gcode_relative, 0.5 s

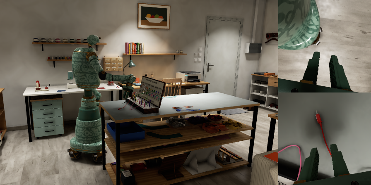R 339 -586 907, -37 -25 -90, -58 82 1, 23. L 106 259 554, -19 0 -98, -1 100 0, 20. Base. Camera -126 -2722 1404, 27 94 -20, 96 -27 1

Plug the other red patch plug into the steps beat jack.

T1 G91 G1 X-24.4 Y-16.4 Z-36.6 A-13.4 B17.5 C2.4 S23.3
